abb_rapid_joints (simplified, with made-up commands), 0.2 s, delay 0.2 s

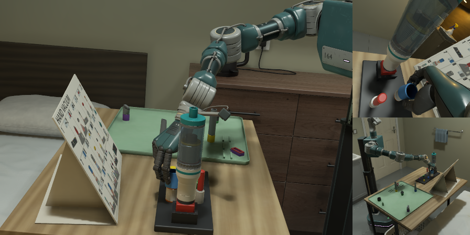R joints 76 6 -98 52 60 -43 43, 704 92 86, 0 2 -100, 94 34 0, 34, tips 15 21 125, 24 71 126, 7 70 125, -10 41 65, -21 39 58. Torso joints 756. Base. Camera 1276 1102 615, -47 -83 -31, -88 47 7
MoveAbsJ [76.1,5.5,-98.0,52.4,60.1,-42.8,42.6], v10, fine, tool0;
g_MoveTo 34.3;
Set_thumb [15.1,21.3,124.9];
Set_index [23.8,71.0,125.8];
Set_middle [6.6,70.1,125.3];
Set_ring [-9.9,40.6,64.8];
Set_little [-21.3,39.4,58.3];
Set_torso [755.6];
Set_base [0.0,0.0,0.0];

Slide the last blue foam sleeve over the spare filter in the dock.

MoveAbsJ [76.8,4.7,-100.4,51.8,60.7,-42.6,43.7], v50, fine, tool0;
g_MoveTo 32.4;
Set_thumb [15.5,22.0,124.4];
Set_index [23.9,70.7,125.3];
Set_middle [6.6,70.7,125.2];
Set_ring [-10.0,40.6,64.9];
Set_little [-20.5,39.5,57.7];
Set_base [0.0,0.1,0.0];
